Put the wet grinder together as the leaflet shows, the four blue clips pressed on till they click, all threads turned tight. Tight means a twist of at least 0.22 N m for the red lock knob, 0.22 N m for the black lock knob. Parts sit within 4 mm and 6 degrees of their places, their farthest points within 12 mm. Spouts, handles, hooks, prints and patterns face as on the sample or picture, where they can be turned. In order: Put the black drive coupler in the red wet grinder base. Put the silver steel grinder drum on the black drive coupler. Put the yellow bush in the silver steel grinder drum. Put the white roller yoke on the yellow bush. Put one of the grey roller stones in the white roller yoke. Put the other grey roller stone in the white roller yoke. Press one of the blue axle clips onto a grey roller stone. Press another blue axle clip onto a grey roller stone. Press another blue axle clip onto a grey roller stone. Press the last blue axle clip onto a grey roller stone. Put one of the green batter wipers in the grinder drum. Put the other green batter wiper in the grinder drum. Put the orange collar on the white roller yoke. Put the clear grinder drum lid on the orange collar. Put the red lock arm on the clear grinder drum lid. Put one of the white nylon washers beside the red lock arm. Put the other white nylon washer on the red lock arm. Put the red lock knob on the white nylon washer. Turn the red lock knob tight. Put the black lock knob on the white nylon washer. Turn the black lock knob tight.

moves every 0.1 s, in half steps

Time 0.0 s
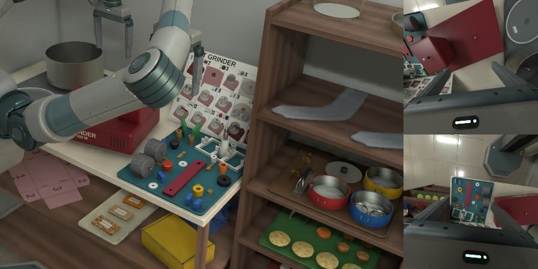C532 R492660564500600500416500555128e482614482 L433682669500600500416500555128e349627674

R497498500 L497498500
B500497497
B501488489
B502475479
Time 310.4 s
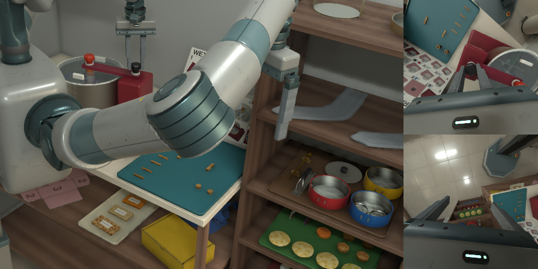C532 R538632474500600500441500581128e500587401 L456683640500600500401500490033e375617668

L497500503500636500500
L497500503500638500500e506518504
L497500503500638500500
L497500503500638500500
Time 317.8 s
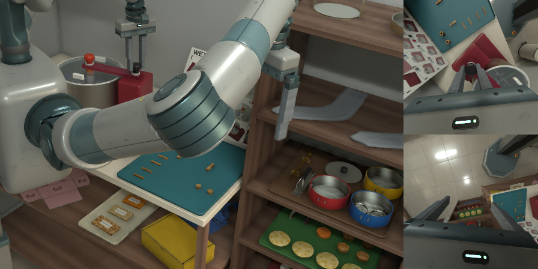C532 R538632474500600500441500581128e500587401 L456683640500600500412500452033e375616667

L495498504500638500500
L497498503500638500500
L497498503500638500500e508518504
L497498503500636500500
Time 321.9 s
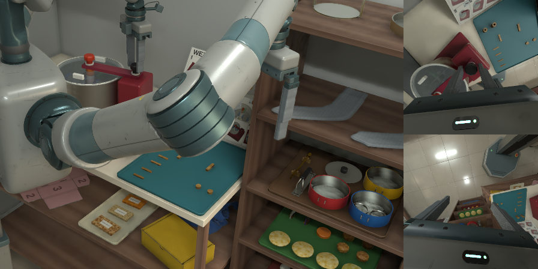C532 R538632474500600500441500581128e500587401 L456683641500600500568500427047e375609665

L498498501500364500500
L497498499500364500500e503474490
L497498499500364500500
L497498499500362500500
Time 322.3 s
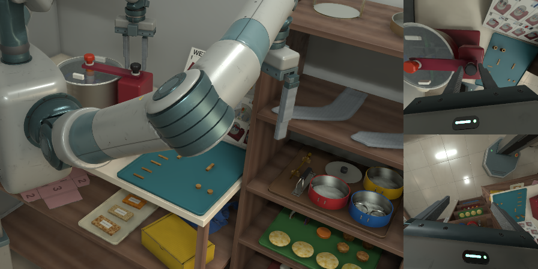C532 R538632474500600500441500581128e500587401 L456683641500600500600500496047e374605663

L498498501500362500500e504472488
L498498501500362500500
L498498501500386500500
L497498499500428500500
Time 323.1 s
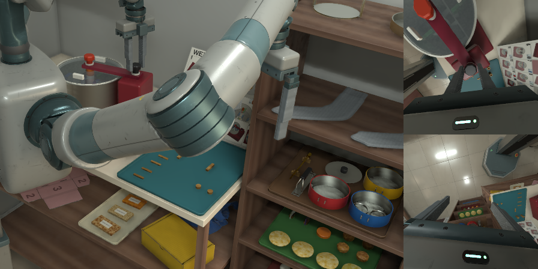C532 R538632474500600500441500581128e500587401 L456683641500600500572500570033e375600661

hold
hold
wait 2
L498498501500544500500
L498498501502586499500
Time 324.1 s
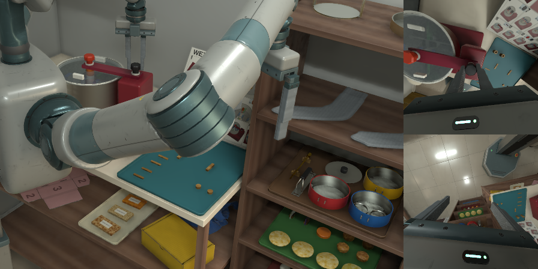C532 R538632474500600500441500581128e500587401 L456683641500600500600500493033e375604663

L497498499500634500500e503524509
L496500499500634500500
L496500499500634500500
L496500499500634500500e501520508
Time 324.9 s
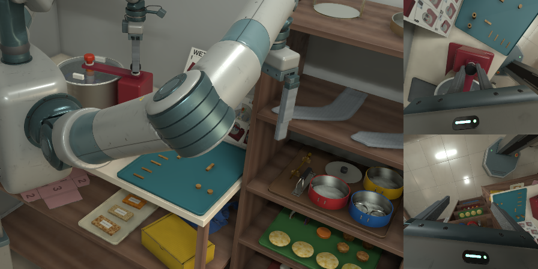C532 R538632474500600500441500581128e500587401 L456683641500600500497500400033e375612666

L494498502500634500500e502518506
L494498502500634500500
L494500502500634500500
L494500502500634500500e502518506
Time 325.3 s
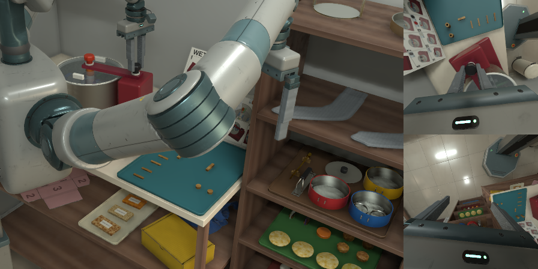C532 R538632474500600500441500581128e500587401 L456683641500600500429500430033e375615667

L494500502500634500500
L495500504500630500500
L497500503500620500500e503514503
L497498503500606500500
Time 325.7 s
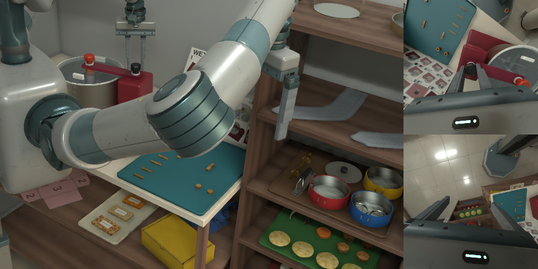C532 R538632474500600500441500581128e500587401 L456683640500600500400500495033e375618668

L497498503500598500500
L497500503500594500500
L497498503500592500500e503510503
L497498503500592500500
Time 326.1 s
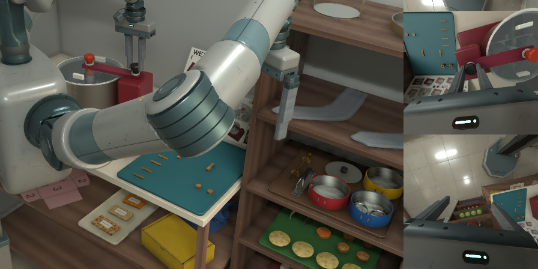C532 R538632474500600500441500581128e500587401 L456683640500600500412500547033e375620668

L497498503500592500500
L497500503500586500500
L497498503500562500500
hold
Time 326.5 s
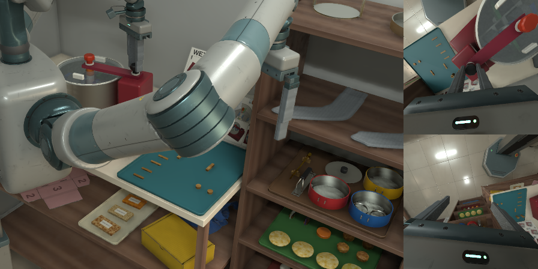C532 R538632474500600500441500581128e500587401 L456683641500600500439500579033e376622669

hold
hold
hold
L499498503500502500500
L499498503500500500515
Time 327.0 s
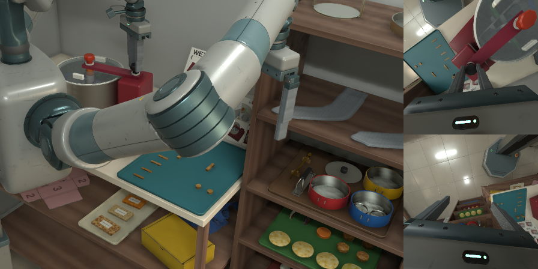C532 R538632474500600500441500581128e500587401 L456683641500600500441500581033e376622669

hold
hold
hold
L497492497
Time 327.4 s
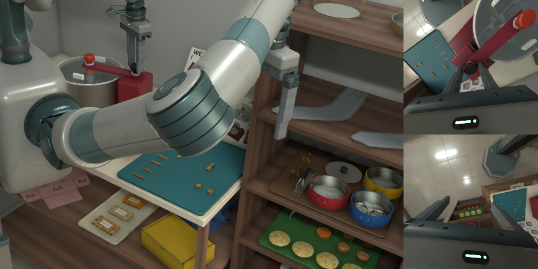C532 R538632474500600500441500581128e500587401 L456683641500600500441500581048e376622669

L495462498e500476494
L489428493500498500540
L471406479500498500540
L448402462500500500537
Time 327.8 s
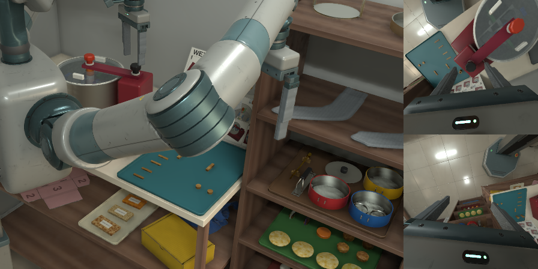C532 R538632474500600500441500581128e500587401 L454673639500600500441500580090e375617668

L425408446
L417418443e453460487
L436444457e465474491
L464470477
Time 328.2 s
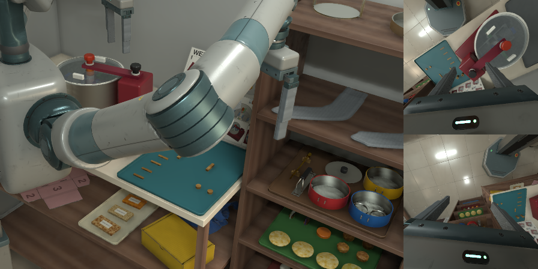C532 R537632474500600500441500581128e500587401 L442660631501600500441500581090e367611666

L487490492
hold
hold
hold
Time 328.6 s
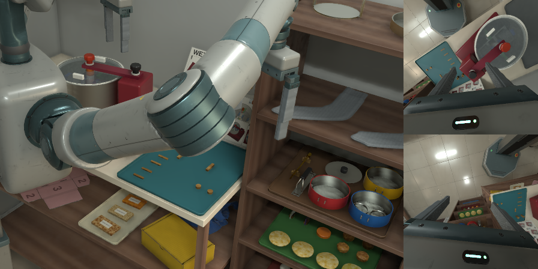C532 R538632474500600500441500581128e500587401 L442660631500600500441500581090e367611666

hold
hold
hold
hold
hold
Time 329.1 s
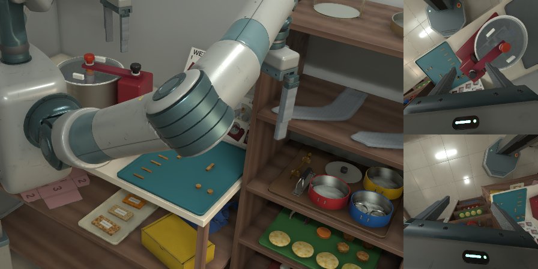C532 R538632474500600500441500581128e500587401 L442660631500600500441500581090e366611666

hold
hold
hold
hold
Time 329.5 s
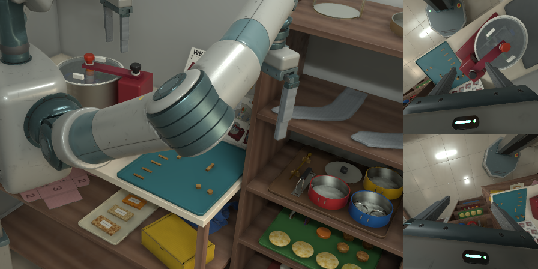C532 R538632474500600500441500581128e500587401 L442660631500600500441500581090e366611666

hold
hold
hold
hold
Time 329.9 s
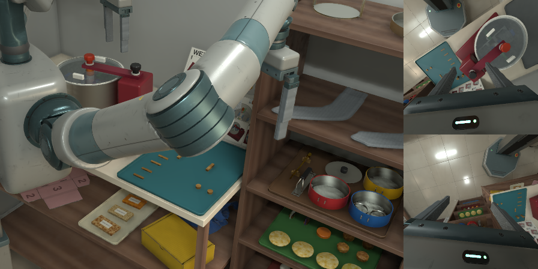C532 R538632474500600500441500581128e500587401 L442660631500600500441500581090e366611666

done
